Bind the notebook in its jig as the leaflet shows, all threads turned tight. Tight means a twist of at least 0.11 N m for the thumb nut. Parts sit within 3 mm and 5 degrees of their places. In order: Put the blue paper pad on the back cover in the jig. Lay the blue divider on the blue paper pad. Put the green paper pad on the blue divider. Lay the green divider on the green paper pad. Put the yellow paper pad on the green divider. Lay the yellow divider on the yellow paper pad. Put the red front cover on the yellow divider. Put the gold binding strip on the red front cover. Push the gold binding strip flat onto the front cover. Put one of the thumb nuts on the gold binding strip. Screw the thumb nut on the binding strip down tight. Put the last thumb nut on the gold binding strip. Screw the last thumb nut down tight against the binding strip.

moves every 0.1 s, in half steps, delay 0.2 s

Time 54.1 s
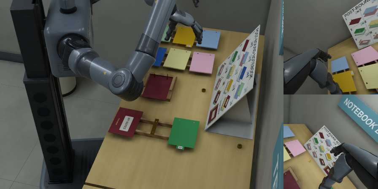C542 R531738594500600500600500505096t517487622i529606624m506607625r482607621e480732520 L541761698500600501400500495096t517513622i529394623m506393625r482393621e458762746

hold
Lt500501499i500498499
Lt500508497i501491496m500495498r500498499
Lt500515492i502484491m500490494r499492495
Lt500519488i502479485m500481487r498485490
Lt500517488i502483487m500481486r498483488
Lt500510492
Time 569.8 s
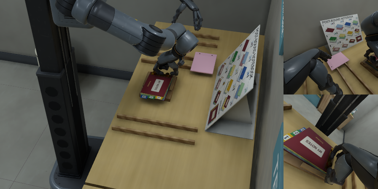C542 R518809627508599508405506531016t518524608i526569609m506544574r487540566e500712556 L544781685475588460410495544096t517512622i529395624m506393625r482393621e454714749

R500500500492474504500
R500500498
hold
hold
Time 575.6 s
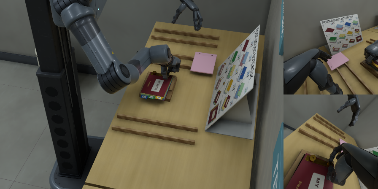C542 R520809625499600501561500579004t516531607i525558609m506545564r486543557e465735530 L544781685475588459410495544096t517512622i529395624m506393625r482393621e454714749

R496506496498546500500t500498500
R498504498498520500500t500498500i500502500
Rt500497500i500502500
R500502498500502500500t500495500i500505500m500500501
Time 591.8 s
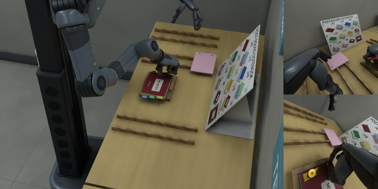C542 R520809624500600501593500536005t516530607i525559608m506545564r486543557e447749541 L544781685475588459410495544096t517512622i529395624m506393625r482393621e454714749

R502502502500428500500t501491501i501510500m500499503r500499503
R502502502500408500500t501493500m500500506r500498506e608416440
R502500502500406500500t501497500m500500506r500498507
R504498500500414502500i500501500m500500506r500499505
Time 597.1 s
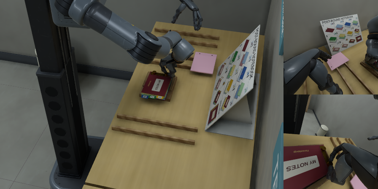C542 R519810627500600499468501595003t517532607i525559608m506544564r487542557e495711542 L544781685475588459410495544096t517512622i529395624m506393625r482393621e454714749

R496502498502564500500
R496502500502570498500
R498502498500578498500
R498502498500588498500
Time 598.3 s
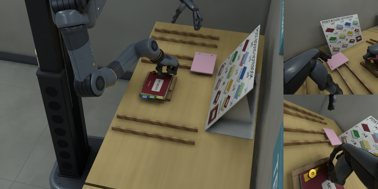C542 R520809624499600501594500535005t516531607i525560609m506545563r486543556e446750542 L544781685475588459410495544096t517512622i529395624m506393625r482393621e454714749

R502502502500408500500i501511500m500500506r500498506
R502500502500406500500t501496500i501506500m500501507r500497507
R502498502500414502500i500501500m500500506r500499506e633384483
R502498500500422502500m500500505r500500504
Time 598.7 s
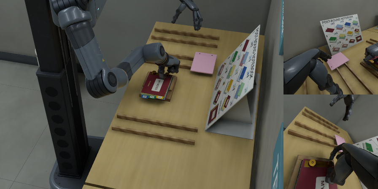C542 R520810625500600500564500577016t517524607i526568609m506544567r487541559e461739532 L544781685475588460410495544096t517512622i529395624m506393625r482393621e454714749

R504498498498430500500m500499504r500500503e617384534
R504498498498436500500r500500502e582422543
R502498498498438502500e548462542
R496498504498430502500
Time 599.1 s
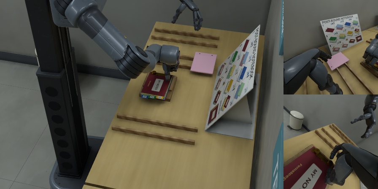C542 R519810626500600500509500600017t517523607i526569608m506544574r487540566e488714533 L544781685475588460410495544096t517512622i529395624m506393625r482393621e454714749

R494498506500418502500
R492498506500410504500
R494498504498402502500e525516579
R494500504498396502500
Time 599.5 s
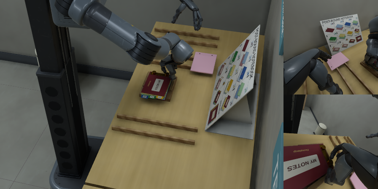C542 R519810626501600500450500586016t517524607i526569608m506544575r487540567e496713546 L544781685475588460410495544096t517512622i529395624m506393625r482393621e454714749

R494500502498394502500e523502597
R494498500498402500500
R496498498498418500500
R498500498496444500500
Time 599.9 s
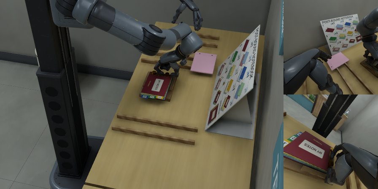C542 R518810626500600501407500536016t517524607i526569608m506544575r487540567e500714561 L544781685475588460410495544096t517512622i529395624m506393625r482393621e454714749

R498500498496474500500
hold
R500500498500498500500
hold
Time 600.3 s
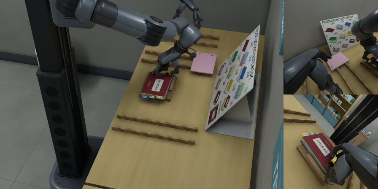C542 R518810626500600500400500493016t517524607i526569608m506544575r487540567e501714571 L544781685475588459410495544096t517512622i529395624m506393625r482393621e454714749

hold
hold
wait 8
R498500504t500501500
R498500508t500503499i500497499m500500499r500500499
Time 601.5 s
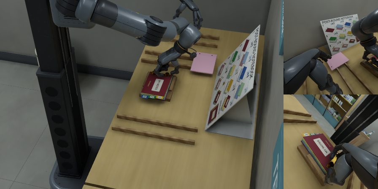C542 R518810626500600500400500493016t517524607i526569608m506544575r487540567e501714571 L544781685475588459410495544096t517512622i529395624m506393625r482393621e454714749

R498500506t500505500i500496500m500500501r500500501
Rt500509501i499491501r500500501
Rt500501500i500500501m500500501r500500501
Rt501503499i500497499m500500497r500500497
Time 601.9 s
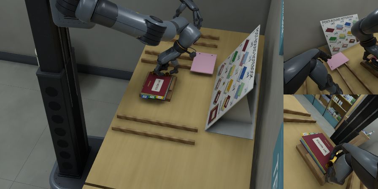C542 R517810627500600500400500493009t517528607i526565609m506544575r487540567e501714572 L544781685475588459410495544096t517512622i529395624m506393625r482393621e454714749

Rt501504497i500497497
Rt501506498i500494497m500500497r500500497
Rt501506498i500495498m500500497r500500497
R498500500500506500500t500504499i500497499m500500497r500500497
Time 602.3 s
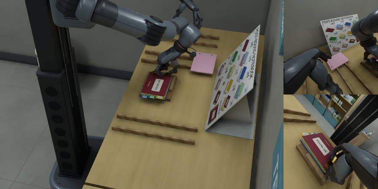C542 R517810627500600500400500493005t518531606i525561607m506544573r487540565e501714572 L544781685475588459410495544096t517512622i529395624m506393625r482393621e454714749

R500500500500526500500t501505499i500497499m500500497r500500497e501494484
R500500500500552500500i500496499m500500497r500500497
R502500500502578500500t501506498m500500497
R502500498502596500500i500496499m500500497r500501497e485502412
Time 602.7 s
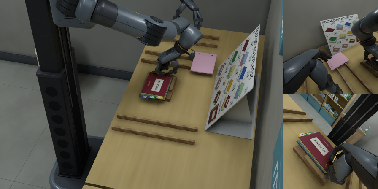C542 R518810627500600500401500513004t517532607i525560607m506544569r487540561e501714568 L544781685475588459410495544096t517512622i529395624m506393625r482393621e454714749

R504502496502602498500m500500497
R504502496502602498500t502507498i500495498m500500497r500501498e477490411
R504502496502598500500m500501498r500501499
R506502494502592500500i499494498r500501499
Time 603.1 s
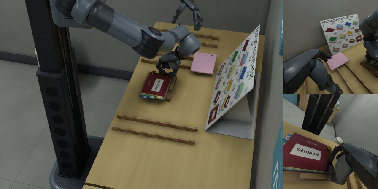C542 R519810627500600500437500577003t516533607i525560607m506544565r487541558e497713549 L544781685475588459410495544096t517512622i529395624m506393625r482393621e454714749

R504502494502582498500m500501499r500501499
R502502494502570498500e470506453
R500504496502564500500e444546452
R496504500502566500500
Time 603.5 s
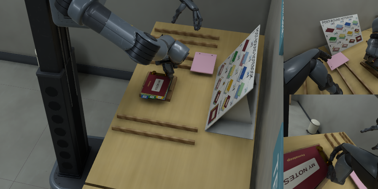C542 R520809626500600500494500600003t517533607i525560608m506545563r486543557e492711537 L544781685475588459410495544096t517512622i529395624m506393625r482393621e454714749

R496504500502572500500
R496504498500578498500
R496502498500588498500
R498502498500596498500i500495498
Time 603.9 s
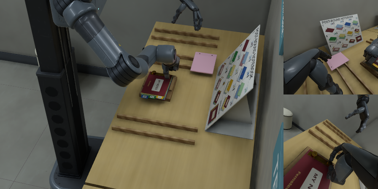C542 R520809626499600500546500589003t516533607i525560608m506545563r486543556e471730530 L544781685475588460410495544096t517512622i529395624m506393625r482393621e454714749

R498502498500588498500t501502499i500498499
R498502498500572498500t500499500i500501500
R498502498498546498500
R500502498498520498500t500498500i500502500
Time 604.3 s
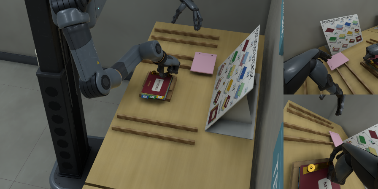C542 R520809624499600501590500543004t516532607i525560608m506545563r486543556e448748540 L544781685475588459410495544096t517512622i529395624m506393625r482393621e454714749

R502500498500508500500t500497500i500503500
Rt500495501i500505500m500500501r500500501
R500500500t501495500i500505500m500499505r500499505
Rm500500506
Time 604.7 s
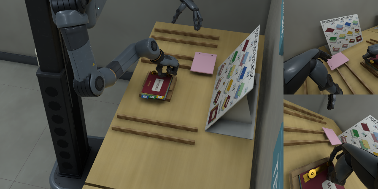C542 R520809624499600501594500534009t516529607i525563608m506545563r486543557e445750543 L544781685475588459410495544096t517512622i529395624m506393625r482393621e454714749

Rt501498500m500500506r500499505
Ri500501501m500500506r500499505
Rm500499505r500499505
Rm500499504
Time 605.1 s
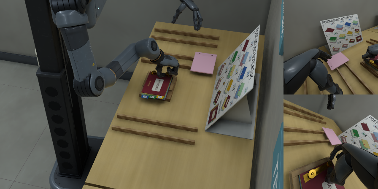C542 R520809624499600501594500534014t517526607i526567608m506544571r487541563e445750543 L544781685475588459410495544096t517512622i529395624m506393625r482393621e454714749

Rm500500502
hold
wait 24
R500500502498474500500t500498500i500501500e527482473
R500502502498444500500
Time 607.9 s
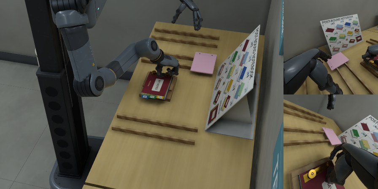C542 R520809624499600501594500534014t517526607i526567609m506544575r487540566e445750543 L544781685475588459410495544096t517512622i529395624m506393625r482393621e454714749

R502502502500420500500
R502500504500404500500
R502498502500406500500e631394459
R504498502500414502500
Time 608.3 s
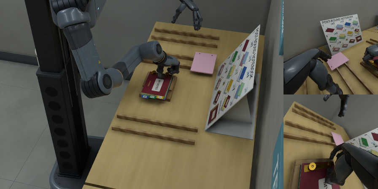C542 R520810625500600500569500573016t517524607i526568609m506544575r487540566e462738532 L544781685475588459410495544096t517512622i529395624m506393625r482393621e454714749

R504498500500424502500
R504498498500432502500e605394534
R502498498498436502500e574430543
R500498502498434500500
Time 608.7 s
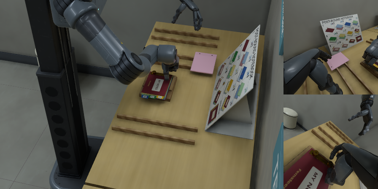C542 R519810626500600500512500599016t517524607i526568609m506544575r487540566e488714534 L544781685475588460410495544096t517512622i529395624m506393625r482393621e454714749

R496498504500424502500
R496496506500414502500
R494498508500404504500
R494498506498398502500e525514589
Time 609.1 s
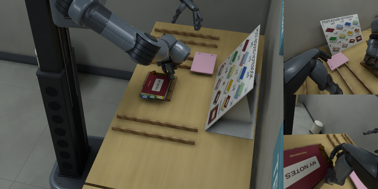C542 R519810627501600500467501594016t517524607i526568609m506544575r487540566e495711541 L544781685475588460410495544096t517512622i529395624m506393625r482393621e454714749

R494498504498396502500
R494500502498396502500e519500597
R494500500498408502500
R496498500498426500500
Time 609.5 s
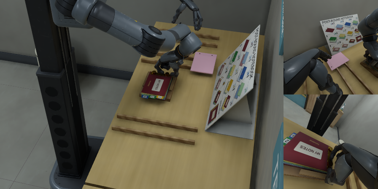C542 R518810627500600501407500538016t517524607i526568609m506544575r487540566e500715564 L544781685475588460410495544096t517512622i529395624m506393625r482393621e454714749

R498498498498456500500
R500500498498484500500
hold
hold
